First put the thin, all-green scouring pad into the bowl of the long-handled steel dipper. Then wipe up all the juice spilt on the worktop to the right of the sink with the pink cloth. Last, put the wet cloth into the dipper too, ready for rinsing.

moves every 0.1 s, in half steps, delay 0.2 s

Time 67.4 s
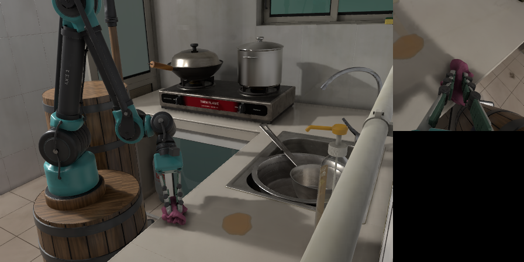C520 R476638458511576436401500483016

hold
hold
hold
hold
R500484500
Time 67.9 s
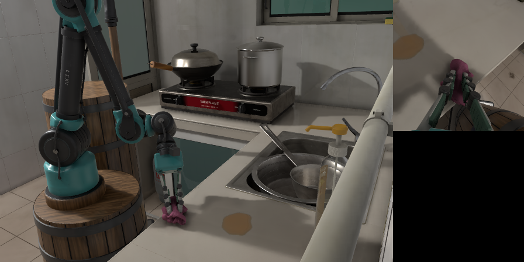C520 R476638458511576436401500483015

R504468498500498500500
R519456493497492499500
R538452486495484498500
R556462482494476496500
R566480480491470495500
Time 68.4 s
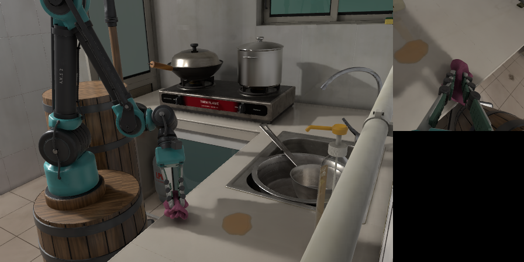C520 R480630457514576436402499478015

R572492479490466494500
R571494477491466495500
R567494479491468495500
R560496482491470495500
R545496487494476496500
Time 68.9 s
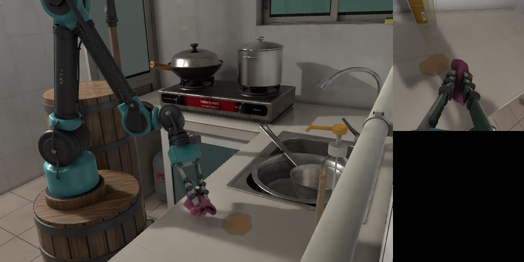C520 R498627450533570437411500454015

R527496491496484497500
R512498497
R503498501
R501498502500496500500
hold
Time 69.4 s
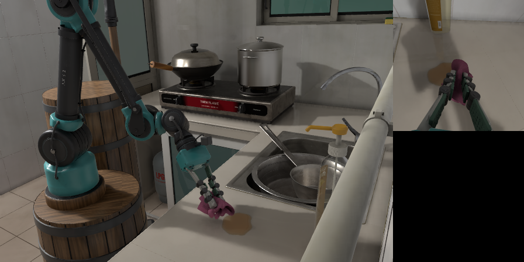C520 R505627448541568439417500444015

R498496501500496500500
hold
R498498501
hold
hold
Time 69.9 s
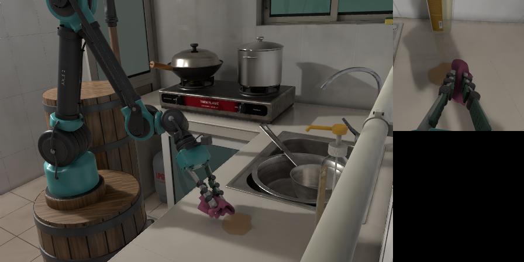C520 R505627448542568440418500443015

hold
hold
hold
hold
hold
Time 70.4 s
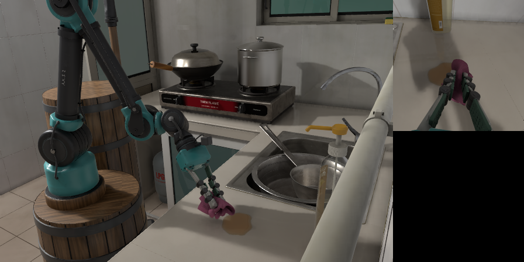C520 R506627448542568440418500443015

hold
hold
hold
hold
hold
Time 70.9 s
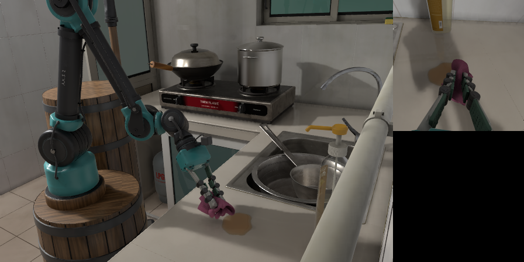C520 R506627448542568440418500443015

hold
hold
hold
hold
hold
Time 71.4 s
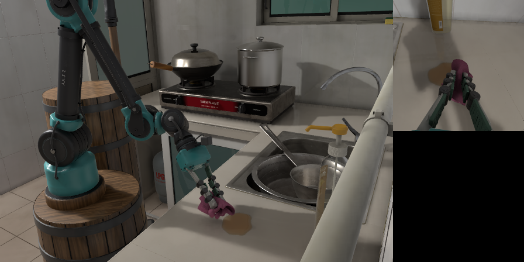C520 R506627448542568440418500443015

hold
hold
hold
hold
hold
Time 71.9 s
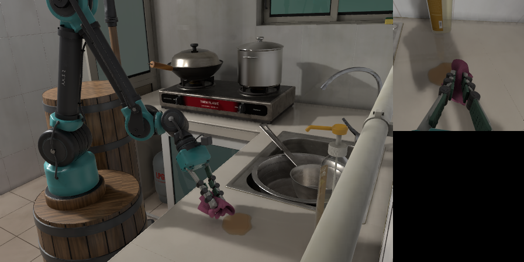C520 R506627448542568440418500443015

hold
hold
hold
hold
hold
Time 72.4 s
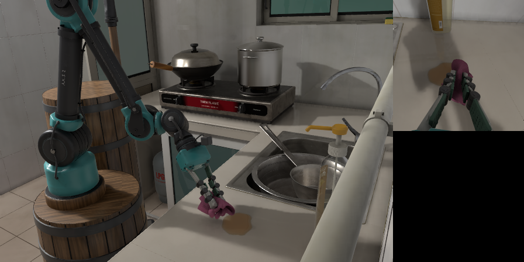C520 R506627448542568440418500443015

hold
hold
hold
hold
hold
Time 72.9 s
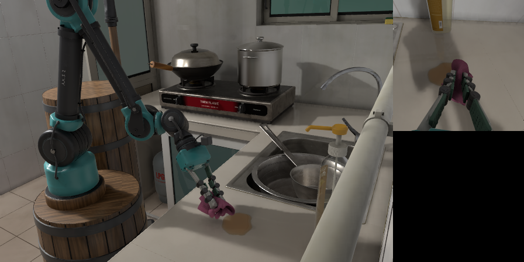C520 R506627448542568440418500443015

hold
hold
hold
hold
hold
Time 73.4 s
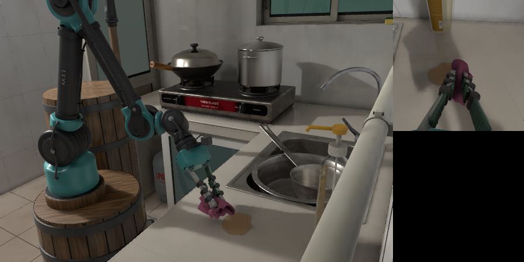C520 R506627448542568440418500443015

hold
hold
hold
hold
hold
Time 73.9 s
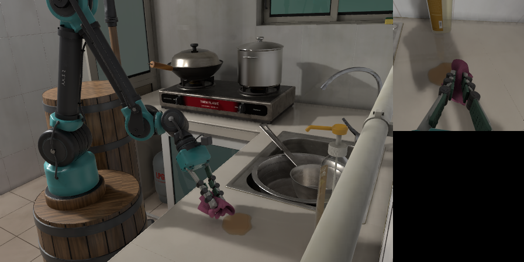C520 R506627448542568440418500443015

R510512497
R522526494
R533538491
R534542488
R533540486
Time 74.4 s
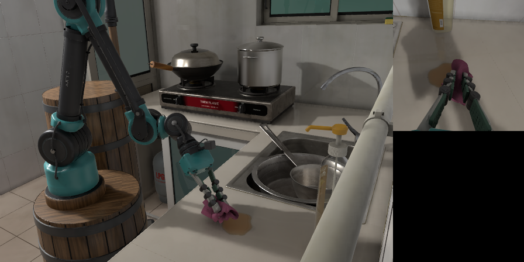C520 R510632447542568439418500443015

R532530487
R535516494500500500500
R541504502
R545504516
R539504530
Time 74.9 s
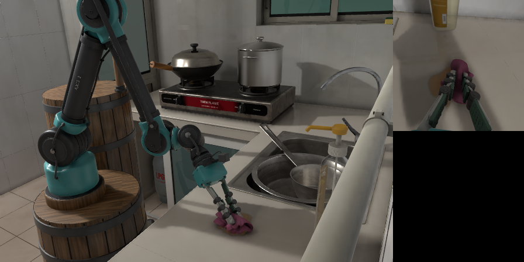C520 R519639445541567439417500444014

R525504543
R506504546
R482504535
R461502521
R451502499
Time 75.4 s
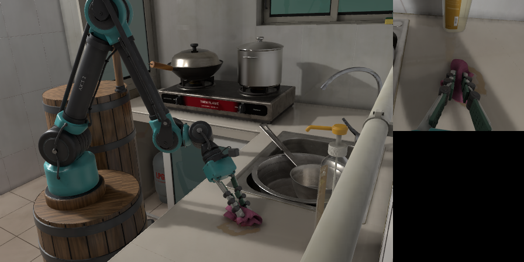C520 R523639453542567438417500444014

R449504482
R455502466
R463502456
R481504447
R502502448
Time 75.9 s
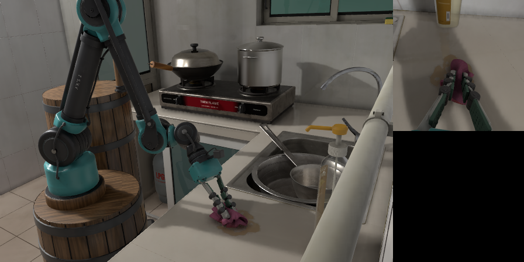C520 R512639449542567439418501443014

R528502462
R546504480
R555504503
R554502521
R550502536
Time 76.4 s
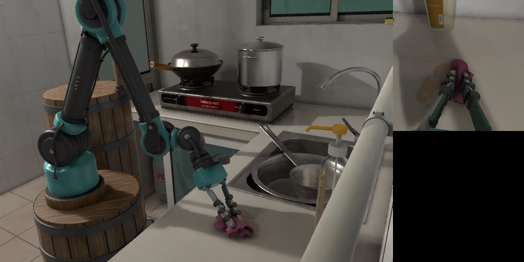C520 R519639441541568439417500444014

R543504544
R530504552
R512502558
R488502554
R465504543
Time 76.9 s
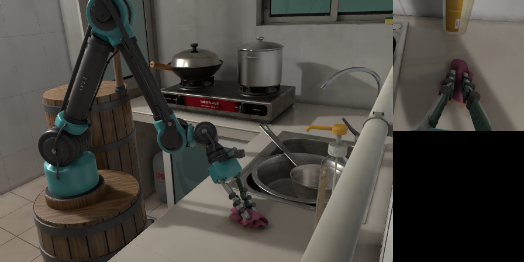C520 R528639452541567438417500444014

R448502521
R438502501
R438502481
R440502467
R448504456
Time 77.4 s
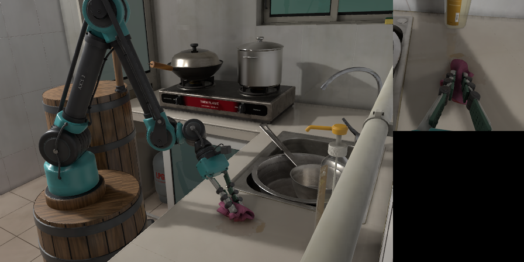C520 R517639456542567439418501443014

R458502449
R473502440
R489504436
R514504442
R537502453
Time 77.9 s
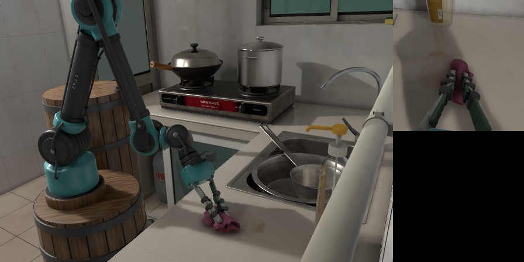C520 R508639443542568440418501443014

R557502475
R564504496
R564504518
R560502533
R557504546
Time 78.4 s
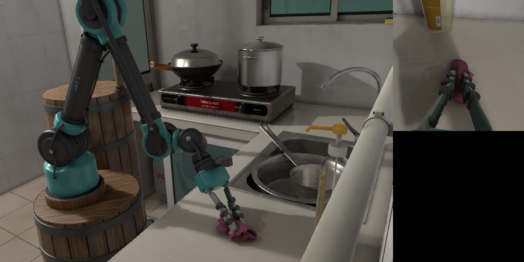C520 R521639438541568439417499444014

R549504552
R537502560
R525502566
R502504568
R478504561
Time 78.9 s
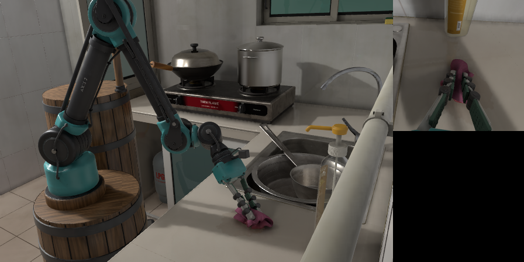C520 R532639452541567438417500444014

R453502545
R436502524
R428502499
R429504481
R432502464
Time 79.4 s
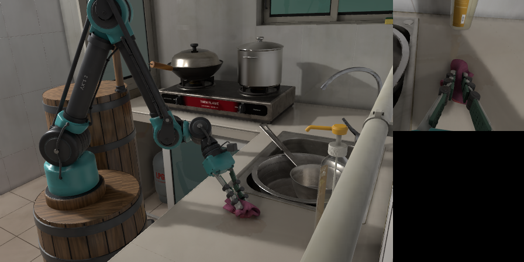C520 R521639461542567439418501443014

R436502455
R445504445
R457502438
R475502430
R497502428
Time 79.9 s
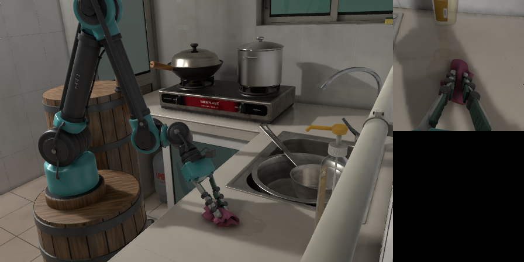C520 R507639449542568440418501443014

R525502437
R548504452
R567504477
R573502500
R573504523
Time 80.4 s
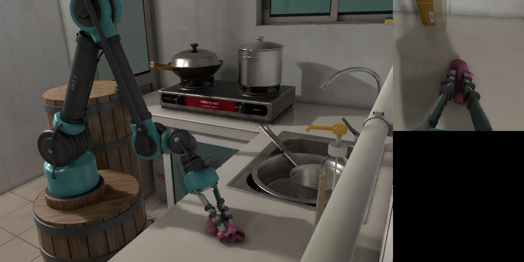C520 R514639436541568439417500444014

R568502540
R563500552
R555492555
R547468551502496499500
R542444546500494500500
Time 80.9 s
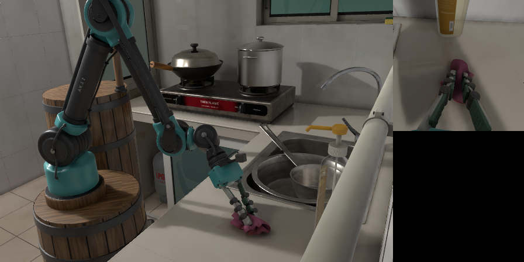C520 R531638445541567439417500444014

R545428547498488496500
R551426551495482494500
R554428552493476495500
R554434552493474495500
R542450542495478494500
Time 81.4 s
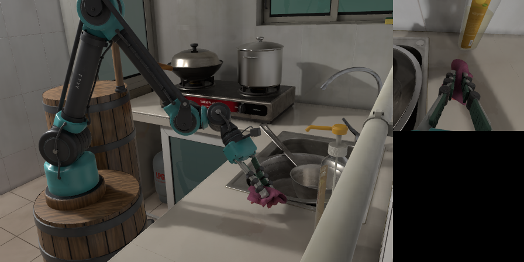C520 R544622458548566442423499436014

R527466529497484495500
R513482514498490496500
hold
R498496501
hold
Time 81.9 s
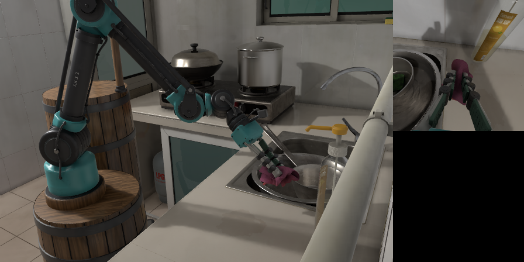C520 R551614464556563446431500428014

R497496499500496500500
hold
hold
hold
R500496504499496498500
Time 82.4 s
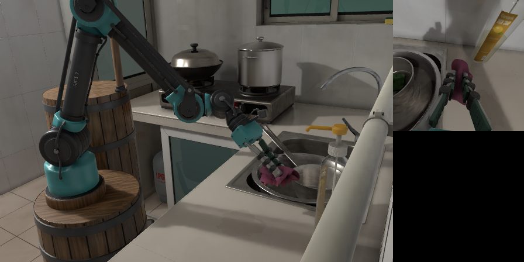C520 R551614464557563447431500427014

R510494515499494498500
R524492531496490497500
R543488553496482495500
R557486572496478495500
R566486582498476496500
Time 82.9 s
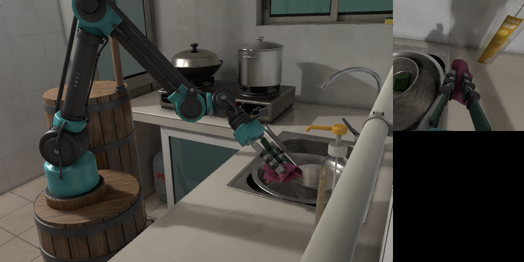C520 R557613470561560449436500423014

R567488585499474498500
R568494587503472505500
R568500587507472514500
R567506583510474522500
R564514578512476525500
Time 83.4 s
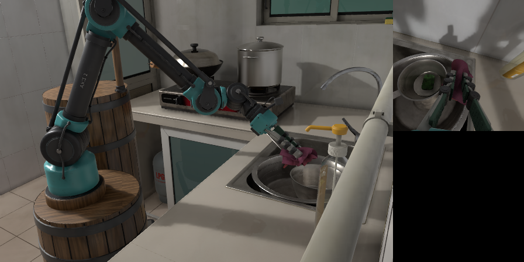C520 R575612493568564463453499412014

R561530571514478529500
R558550561514480529500
R550574540512484525500
R541590520509488523500
R532598502507494519500
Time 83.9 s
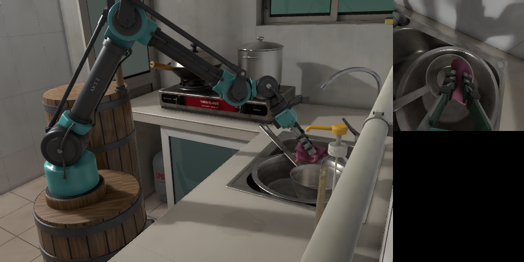C520 R592623509555582481468499405014

R525596497507500514500
R517578494505500511500
R511560495503498507500
R507548497502498504500
R506542499
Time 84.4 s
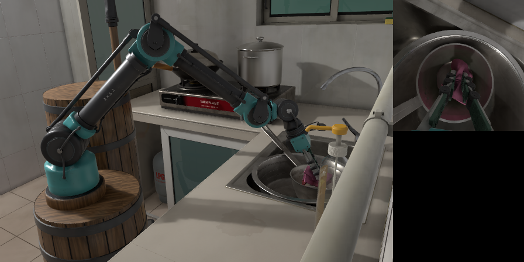C520 R599647509544588486470500405014

R504538498501498502500
R502532499
R500516500
hold
hold
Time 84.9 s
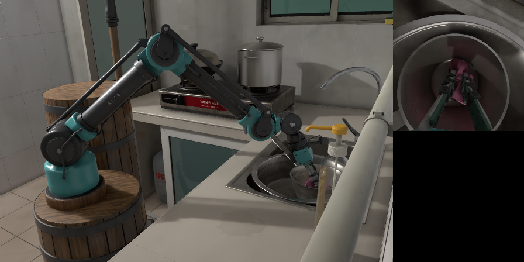C520 R600656508544589486470500405014

R498498501500500500540
R498498501500500500540
R498498501500498500540
R498498501500498500540
R498498501500498500540
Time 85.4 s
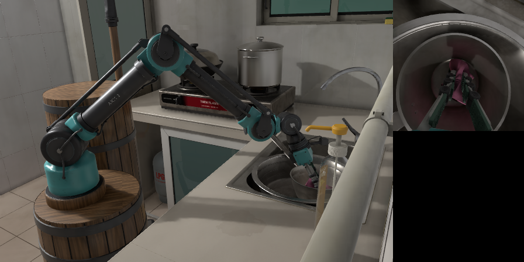C520 R600656508544589486469500405018

R498498501500498500540
R500498500500500500540
R500496500500500500534
R498496501
hold
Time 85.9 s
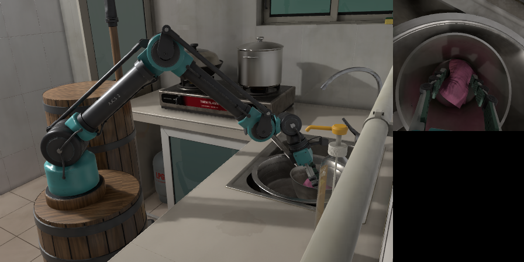C520 R600656508544589486470500405076

hold
hold
R496488502
R494470501
R488450503500500500505
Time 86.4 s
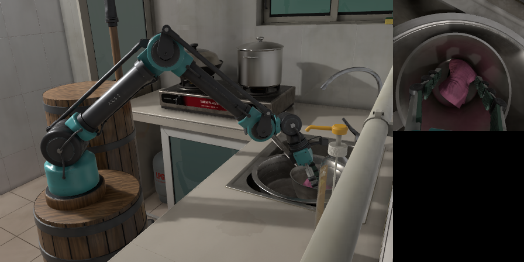C520 R600656509544589486470500405082

R485434505499500498500
R479420508499500494514
R475410508497500488500
R470404508496500482521
R467400509494500478500
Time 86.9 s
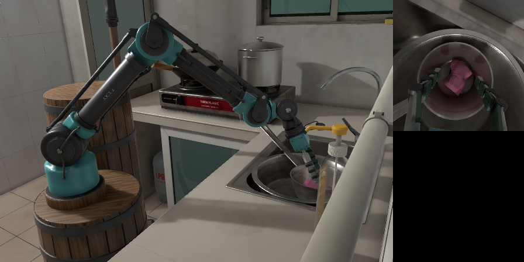C520 R596638510547587485470500405093

R466400512494500478508
R468404511493500481500
R473420509494500483506
R478442506496500487500
R488464503497500490500
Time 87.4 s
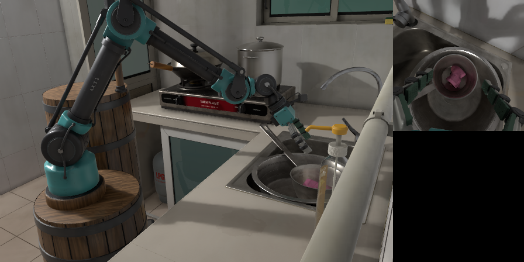C520 R588614512561577481470500405116

R495484503
hold
hold
hold
hold
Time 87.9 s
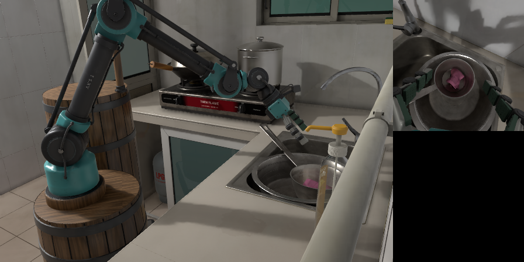C520 R586610513564574480470500405116

hold
R497496499
hold
hold
hold
